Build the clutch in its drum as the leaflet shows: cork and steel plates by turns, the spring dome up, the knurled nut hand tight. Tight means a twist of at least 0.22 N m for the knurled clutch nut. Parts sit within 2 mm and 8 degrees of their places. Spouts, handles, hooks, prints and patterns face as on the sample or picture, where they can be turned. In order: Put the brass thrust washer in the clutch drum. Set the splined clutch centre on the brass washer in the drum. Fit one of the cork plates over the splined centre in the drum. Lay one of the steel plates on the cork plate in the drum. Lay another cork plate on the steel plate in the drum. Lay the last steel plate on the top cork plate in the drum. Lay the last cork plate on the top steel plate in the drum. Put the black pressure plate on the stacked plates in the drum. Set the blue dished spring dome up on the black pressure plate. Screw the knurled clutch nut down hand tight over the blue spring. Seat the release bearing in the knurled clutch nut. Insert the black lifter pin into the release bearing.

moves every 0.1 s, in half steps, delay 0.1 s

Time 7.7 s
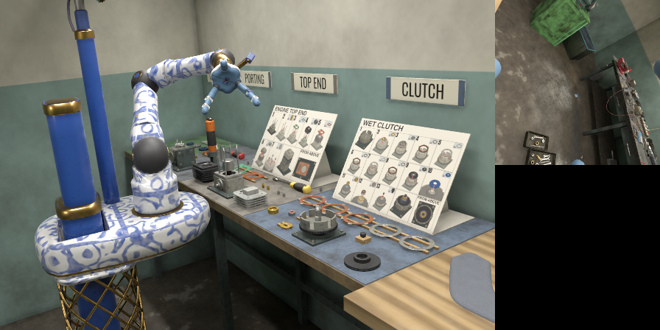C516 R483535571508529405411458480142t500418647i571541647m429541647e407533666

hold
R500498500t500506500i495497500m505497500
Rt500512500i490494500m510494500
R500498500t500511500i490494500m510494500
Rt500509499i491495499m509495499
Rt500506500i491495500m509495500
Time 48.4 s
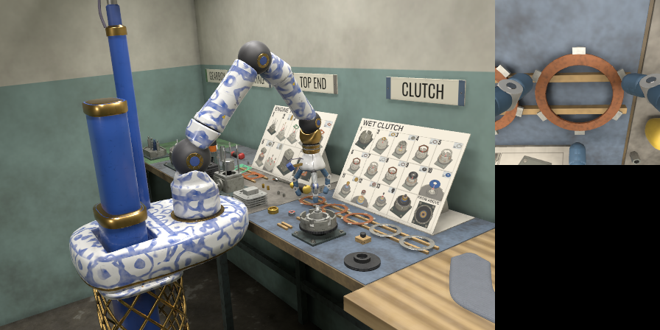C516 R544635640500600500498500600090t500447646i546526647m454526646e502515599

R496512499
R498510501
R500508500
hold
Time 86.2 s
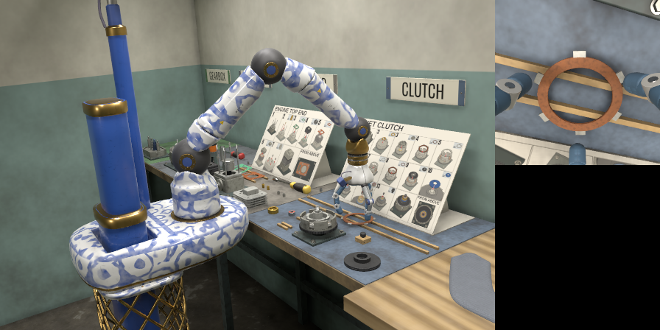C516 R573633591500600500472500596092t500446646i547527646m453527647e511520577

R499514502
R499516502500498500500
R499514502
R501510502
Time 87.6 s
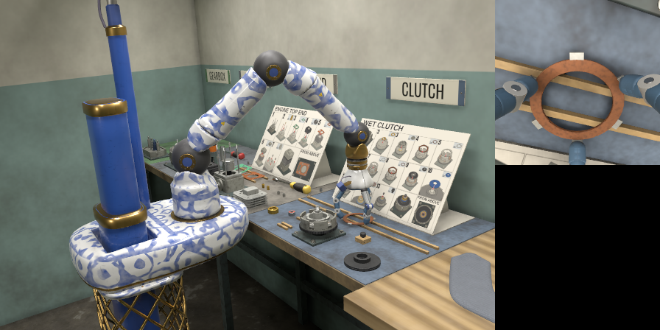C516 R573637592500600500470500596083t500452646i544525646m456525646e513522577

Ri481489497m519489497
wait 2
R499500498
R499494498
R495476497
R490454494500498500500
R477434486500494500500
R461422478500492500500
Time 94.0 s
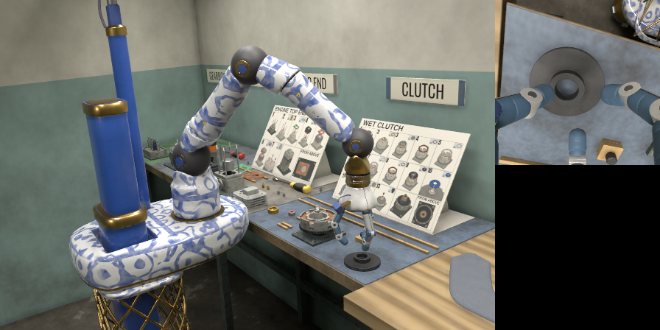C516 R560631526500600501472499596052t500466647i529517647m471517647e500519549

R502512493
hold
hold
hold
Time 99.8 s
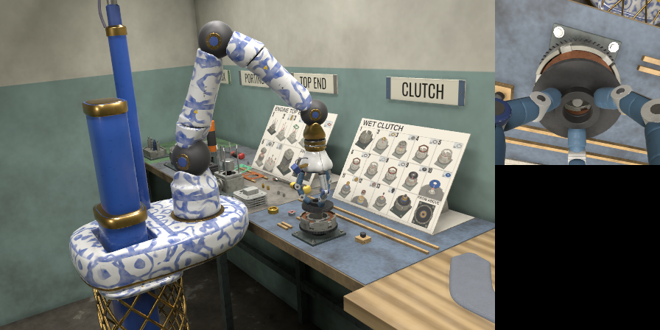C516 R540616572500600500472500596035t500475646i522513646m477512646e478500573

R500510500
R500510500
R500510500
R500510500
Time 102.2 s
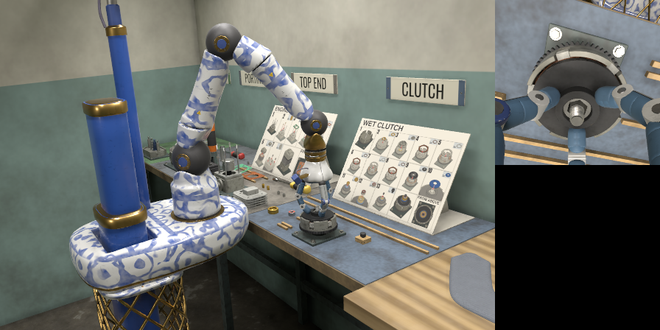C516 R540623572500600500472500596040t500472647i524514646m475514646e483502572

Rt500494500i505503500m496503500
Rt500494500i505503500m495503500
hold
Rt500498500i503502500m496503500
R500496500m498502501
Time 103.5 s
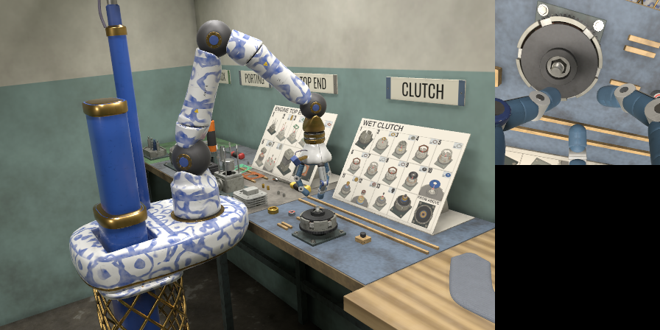C516 R541612589500600500473501596036t500475646i523514646m477513647e477500577

R513502606t500507498i492495498m509495497
R511500607500502500500t500501500i500499500m501499500
R510500605t500498501i500500501m498501501
R510500605502502499500
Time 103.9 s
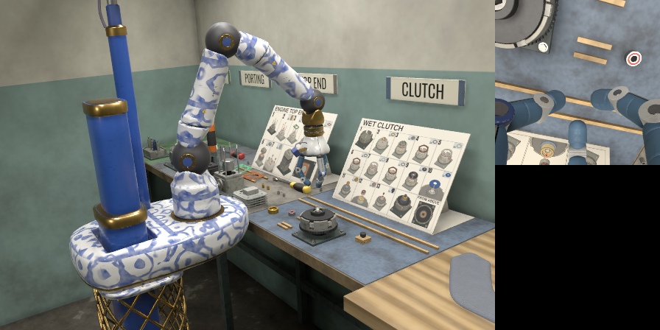C516 R543612609500600499474501597030t500477646i521512646m480511646e483502583

R511500607
R511500607502502499500
R513500606
R512506604
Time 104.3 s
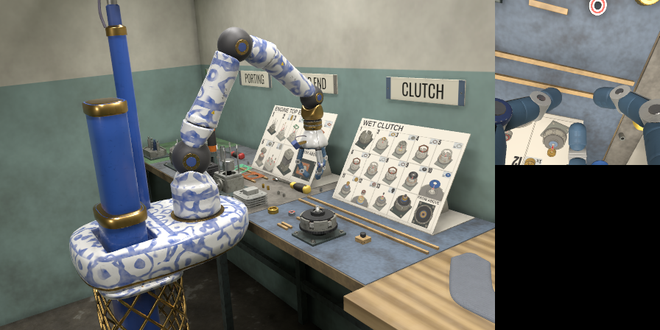C516 R545612632500600499475500597034t500475647i522513647m478513647e491506591

R510520605502502499500
R509536601
R510554589
R508558566
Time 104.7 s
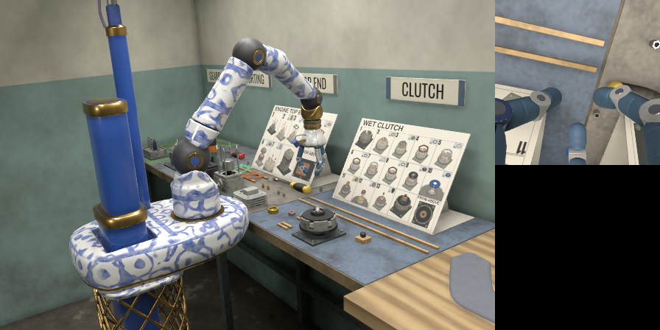C516 R547621656499600500476500597034t500475647i522513647m478513647e501515603

R504542538
R500522516
R501508504
hold
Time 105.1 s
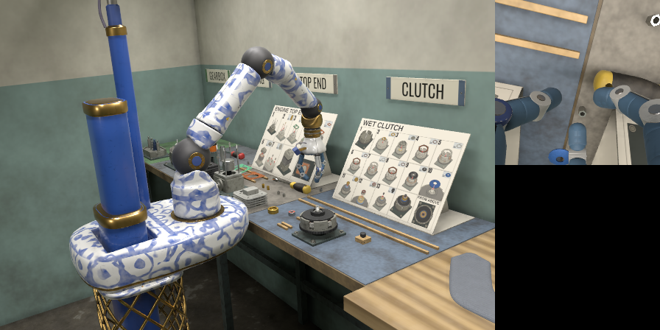C516 R548626660500600500476500597034t500475647i522513647m478513647e504519607

hold
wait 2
R502500501
R507502504
R518506512
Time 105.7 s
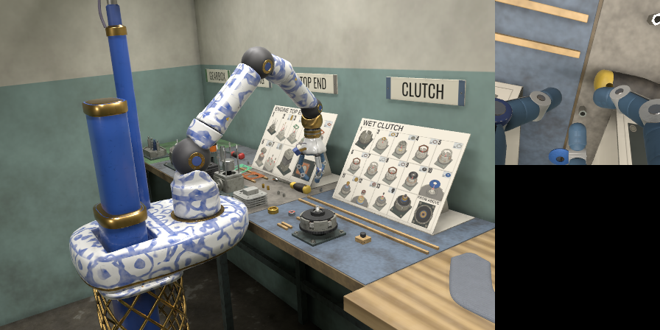C516 R548626660500600500476500597034t500475647i522513647m478513647e505520607

R530510519
R543512528500498500500
R548512532
R552514531499498498500
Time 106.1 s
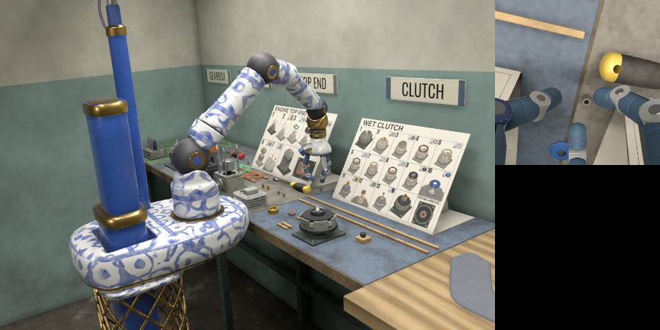C516 R556628665499600500475500597034t500475647i522513647m478513647e510528611

R552514531499496498500
R553514533
R553514533
R552514531499498498500
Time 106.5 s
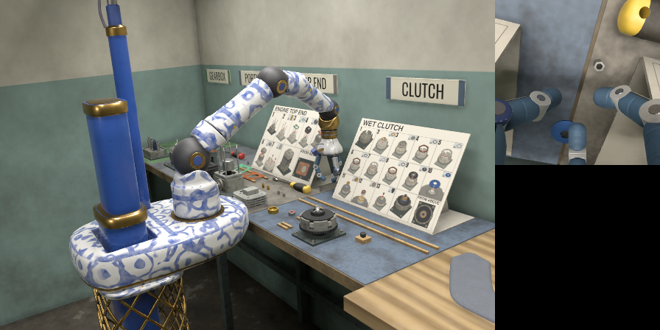C516 R567631672499600500474500596034t500475647i522513647m478513647e516540618

R550516532
R545516529501498498500
R537514523
R522510513502498499500
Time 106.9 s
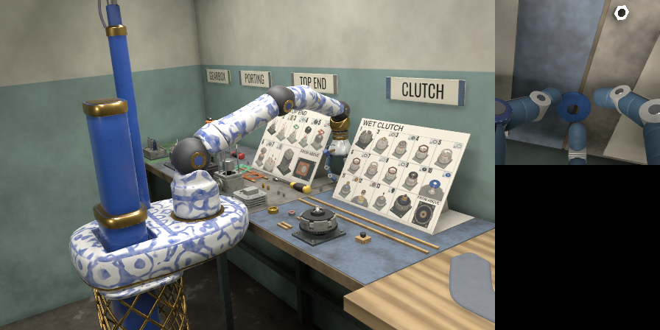C516 R578634678500600500472500596034t500475647i522513647m478513647e520556624

R510506506
R505500503
R502500501499500498500
hold
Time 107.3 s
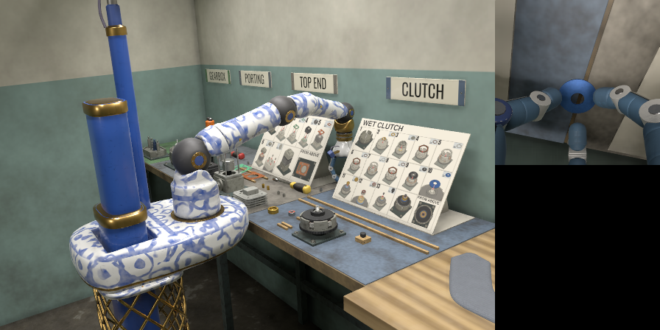C516 R580635679500600500472500596034t500475647i522513647m478513647e520559625

hold
R498504499
R498510499
R499514498
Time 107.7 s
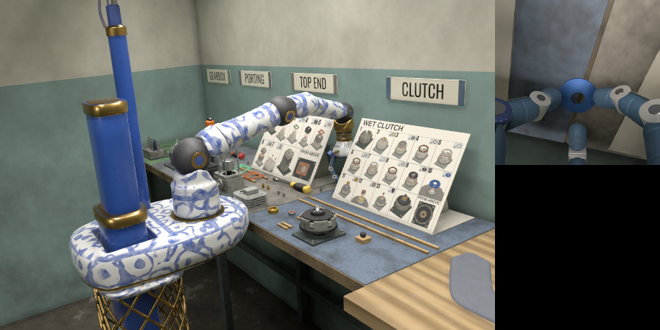C516 R580636679500600500472500596034t500475647i522513647m478513647e520559625

R500518500
R500516500
R500510500
R499506498
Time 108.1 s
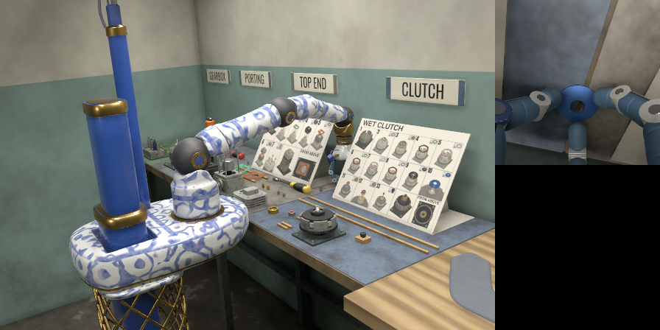C516 R579639679500600500472500596034t500475647i522512647m478513647e521560625

Ri501500500
R500506500t500505500i496498500m504498500
hold
Rt500505500m504498500
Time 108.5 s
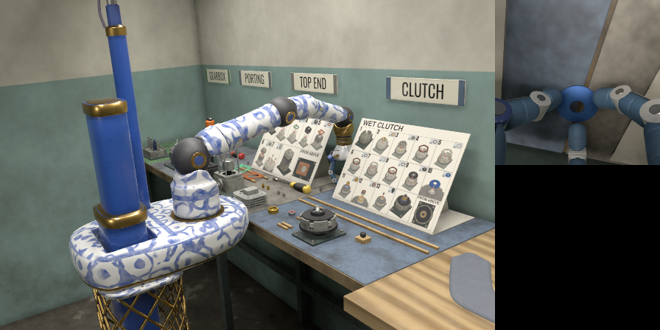C516 R579639679500600500472500596032t500477647i521512646m479512647e521560625

Rt500504500i496498500m504498500
Ri496498500m504498500
Rt500503499i497498499m503498499
Rt500506497i491495496m508495496
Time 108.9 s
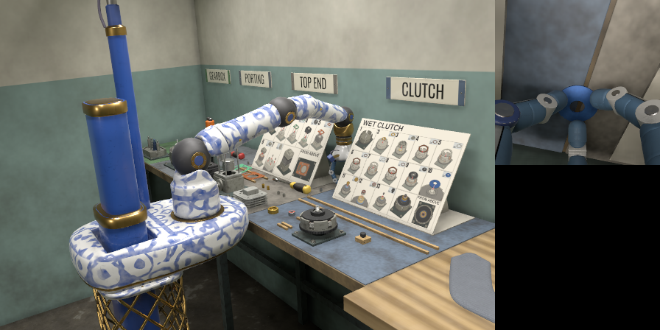C516 R579639679500600500472500596026t500481647i519511647m481511647e521560625

Rt500510495i486492493m513492493
Rt500511495m514492493
hold
hold
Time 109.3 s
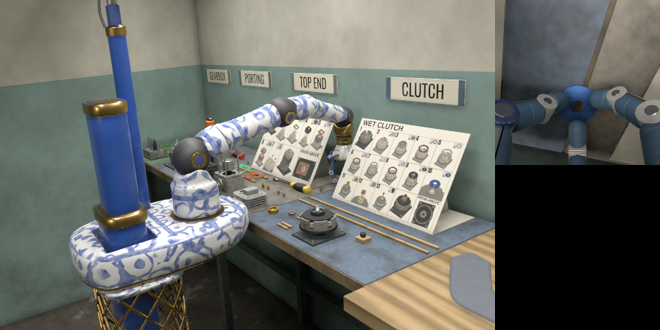C516 R579639679500600500472500596025t500481647i519511647m482511647e521560625

R499502498
R499496498
R499486498
R500474500
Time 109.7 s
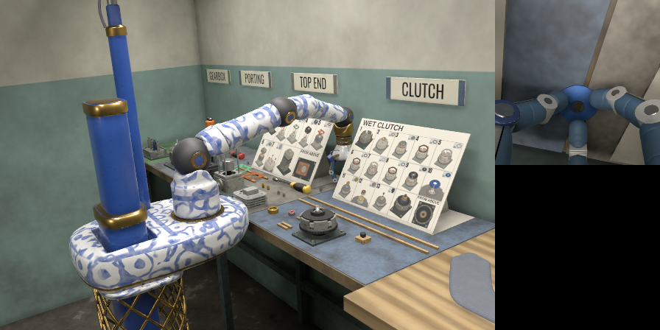C516 R579638679500600500472500596025t500481646i519510647m482511647e520559625

R500476500
R500486500
R500494500
hold
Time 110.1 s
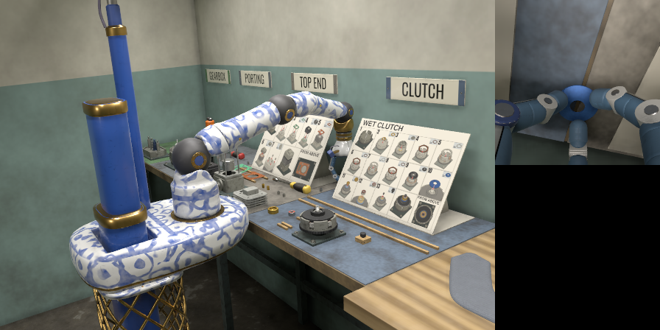C516 R580635679500600500472500596025t500481646i519510647m482511647e520558625

hold
R495498497
R488494493
R472484483
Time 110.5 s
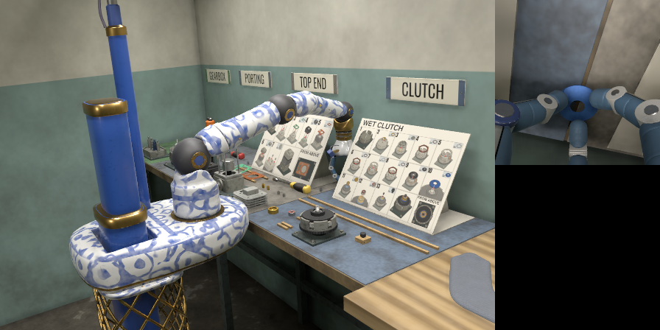C516 R578634679500600500471500596025t500481646i519510647m482511647e520555624

R457478472
R442470462
R432468457
R430466449
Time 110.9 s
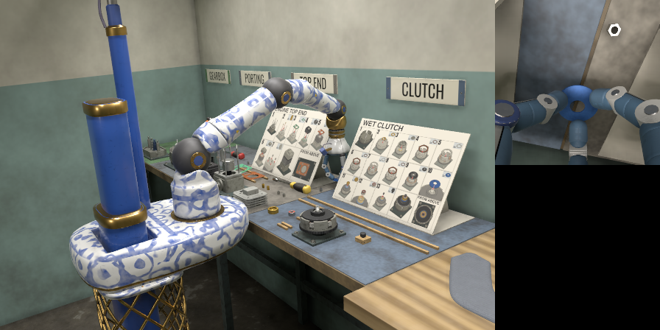C516 R567629671501600500472500596025t500481646i519510647m482511647e514536616

R433466444
R439468438e464432446
R446470432e464440444
R456470425e460444447
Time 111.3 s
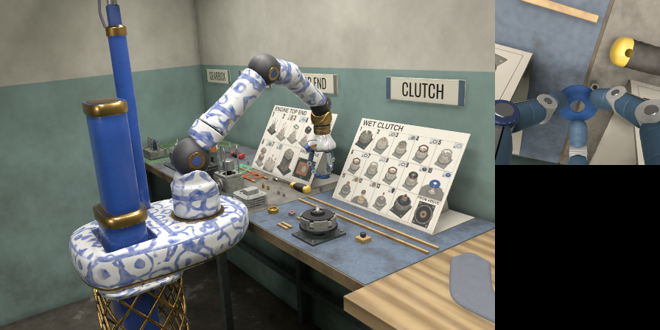C516 R555623660501600500472500596025t500481646i519510647m482511647e505520605

R464472421e459450449
R469476417501500504500e459458451
R474480414e460462453
R480480412499500502500
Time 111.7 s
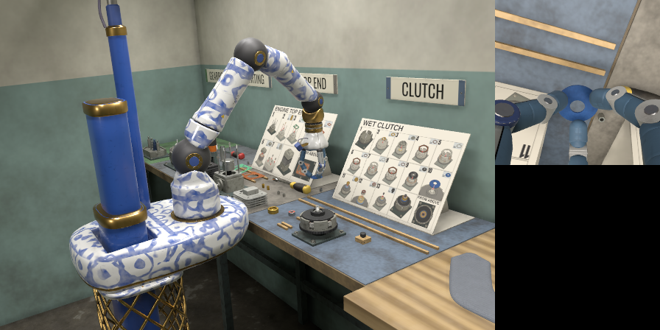C516 R546617640501600501472499596025t500481646i519510647m482511647e496509594

R484482411
R486486411
R487488408
R489488410
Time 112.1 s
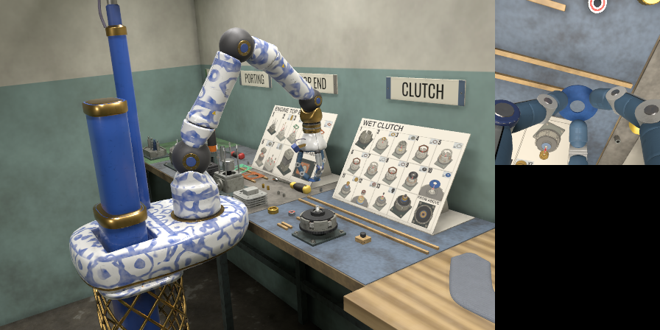C516 R543614623500600500471500596025t500481646i519510647m482511647e487504586

R491488409
R491490409
R491492409
R493496408
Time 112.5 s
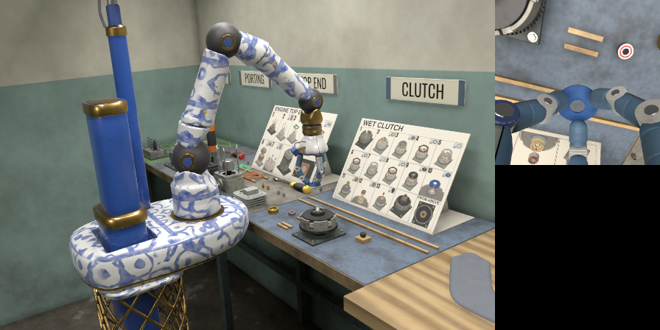C516 R542612603500600500471500596025t500481646i519510647m482511647e479500580

R493498408
R494500410
R494502412
R495508422
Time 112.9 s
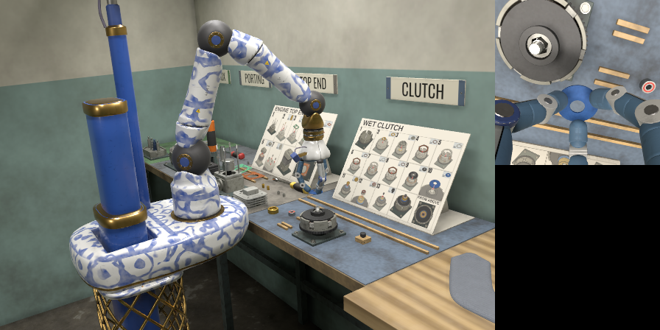C516 R540612581500600500471500596025t500481646i519510647m482511647e476499576

R496514439
R496516464
R498512486
R499506498
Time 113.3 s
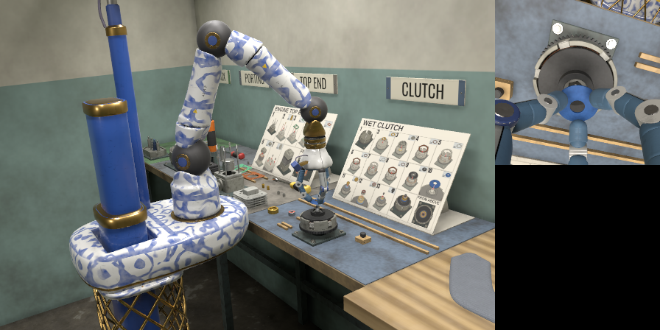C516 R540615572500600500471500596025t500481646i519510647m482511647e477500573

hold
hold
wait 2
R502502499
R501504498
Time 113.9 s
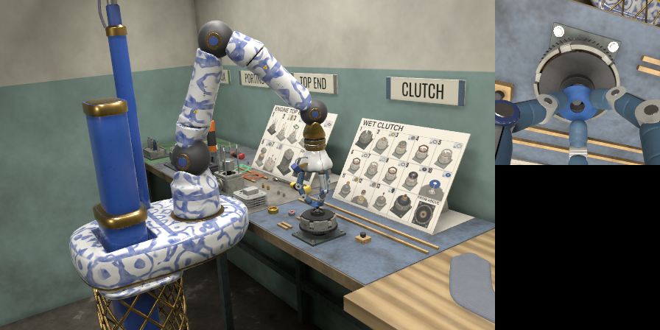C516 R540615572500600500471500596025t500481646i519510647m482511647e478500573

R499508498
R498510501
R501512502
R500512500
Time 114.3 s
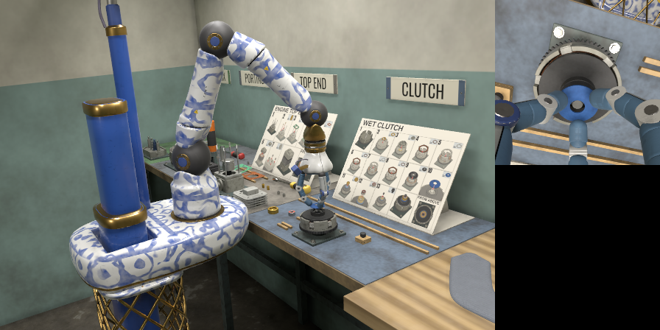C516 R540618572500600500471500596025t500481646i519510647m482511647e479501573

R500510500
R500510500
R500510500
R500508500
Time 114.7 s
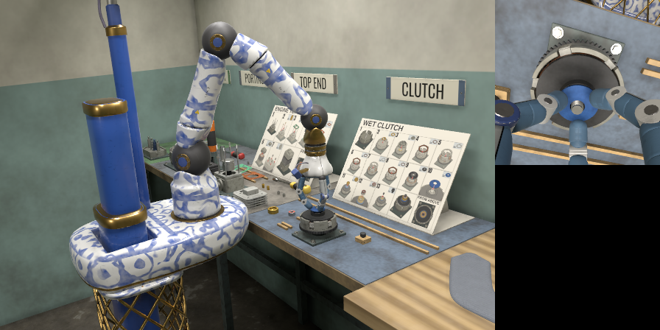C516 R540620572500600500471500596025t500481646i519510647m482511647e481501572

hold
R500500500
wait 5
Rt500510495i486493493m512492493
Rt500504497i492496496m507495496
Rt500497499i499500499m499499499
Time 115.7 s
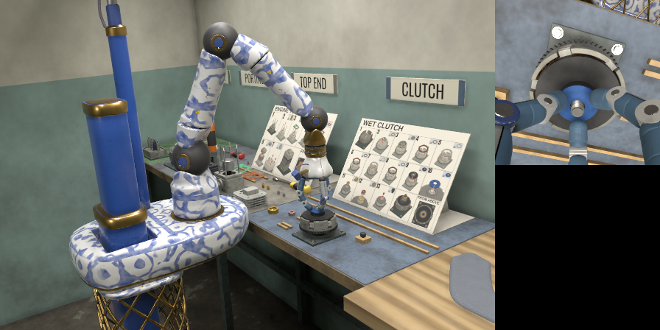C516 R540620572500600500471500596025t500481646i519510647m482511646e481501572

Rt500493500i503503500m496502500
Rt500493501i504503500m495503500
Rt500495501
R500498500t500499500m498501500
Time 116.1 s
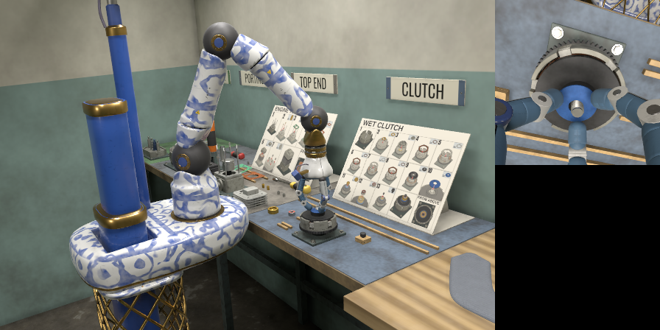C516 R540620572500600500471500596034t500474646i521512646m478513646e481501572

R500494500
R500484500t500495500i504503500m496502500
R499472502
R494466510
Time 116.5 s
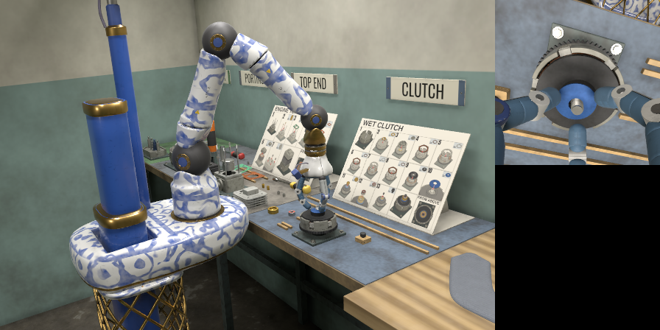C516 R540618572500600500471500596040t500472646i524514646m476514646e478500573

R489470520500496500500
R480478533501492502500
R472488547501490502500
R465496560500490500500
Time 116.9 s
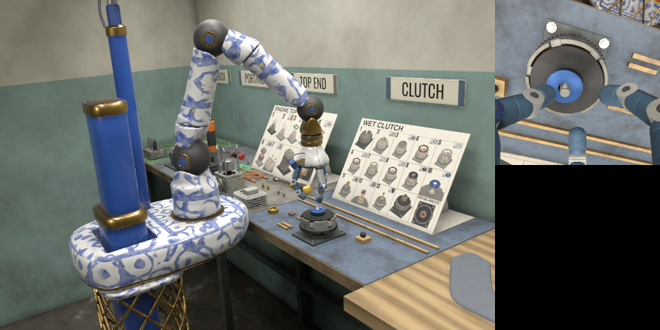C516 R536612577500600500468500595046t500469646i526516646m473515646e472498577

R462500566502488499500
R460500567502486499500
R459500568501486502500
R459504569501486502500
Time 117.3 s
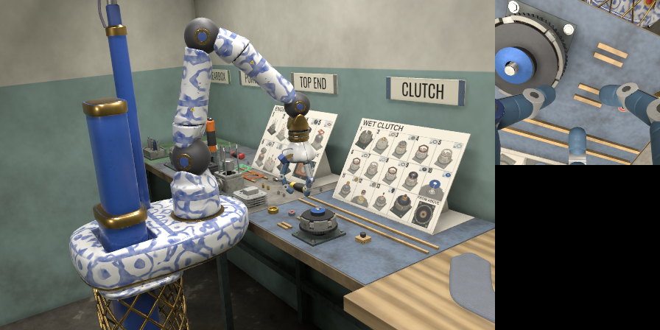C516 R527612594500600500458501591046t500469646i527516646m473515646e466497581

R461512569501488502500
R460522567502488499500
R459540568502486499500
R460554567502486501500
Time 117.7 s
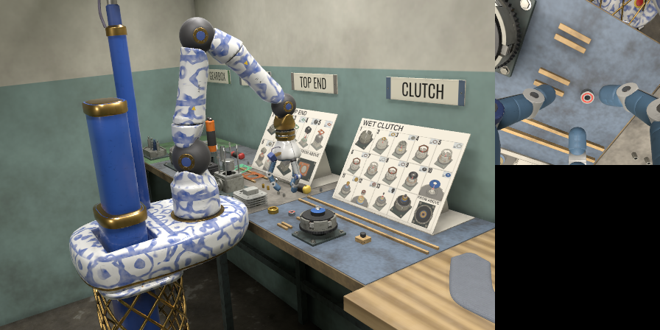C516 R519616607501600499450501587046t500469646i527516646m473515646e466497584

R462564566502488501500
R465564560500488500500
R472554547500490500500
R480538533502494499500
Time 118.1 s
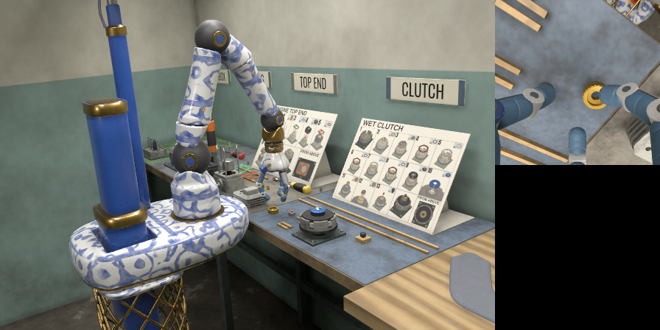C516 R511629620500600499442501582046t500469646i527516646m473515646e479500588

R488522518
R494510508502498499500
hold
hold
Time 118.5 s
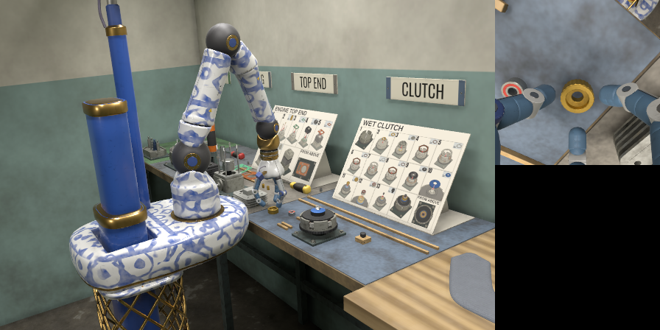C516 R508634624500600500440500580046t500469646i527516646m473515646e481502590

hold
hold
R500506500
R500514500
R502522499
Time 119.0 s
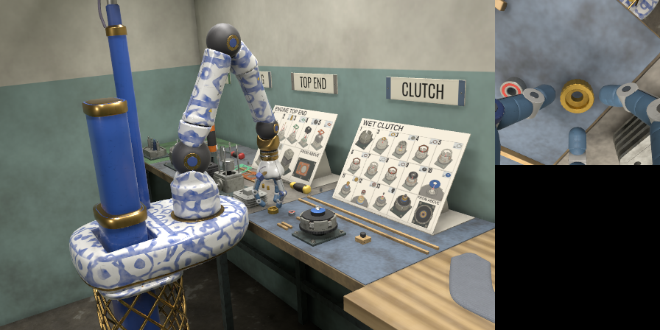C516 R508635624500600500440500580046t500469646i527516646m473515646e483502591

R500524500
R500520500
R500514500
hold
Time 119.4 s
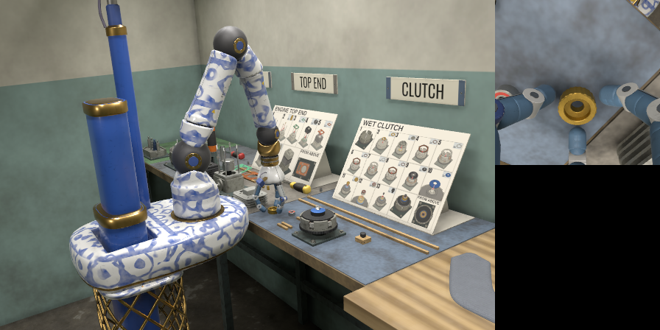C516 R509639624500600500440500580046t500469646i527516646m473515646e487504593

R500502500
Rt500502500i498499500m502499500
Rt500508500i493496500m507496500
Rt500507500i495497500m505497500
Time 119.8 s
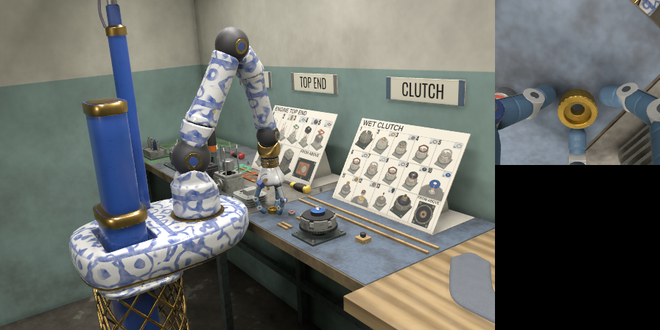C516 R509640624500600500440500580042t500471647i525515646m475514646e487505594

Rt500508497i489493496m510494496
Rt500516493i480488490m520489490
Rt500521490i474485485m526485485
Ri476487486
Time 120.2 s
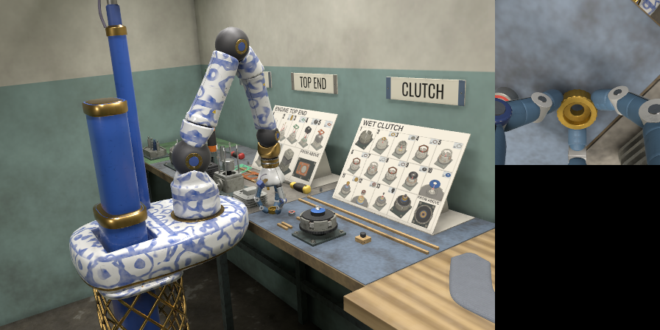C516 R509640624500600500440500580028t500478645i519511645m481511645e487505594

Rm523487487
hold
Rm522486487
hold
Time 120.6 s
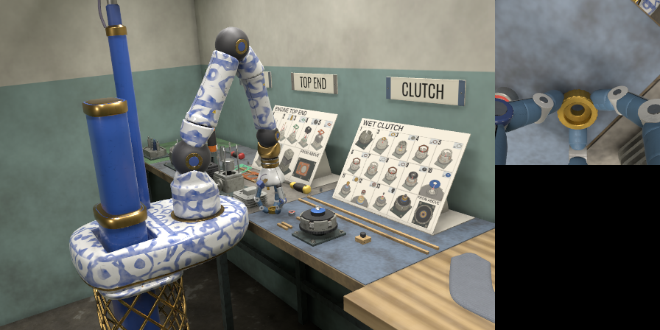C516 R509640624500600500440500580028t500478645i519511645m481511645e487505594

hold
R500496500
R499488498
R501472498
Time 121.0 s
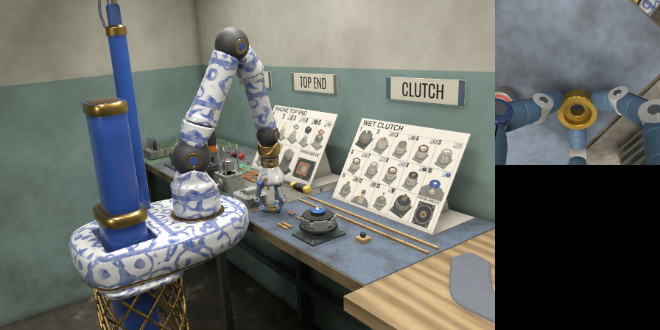C516 R509639624500600500440500580028t500478645i519511645m481511645e486504593

R503454495498498501500
R510436485500492500500
R519422470501486502500
R528420451501478502500
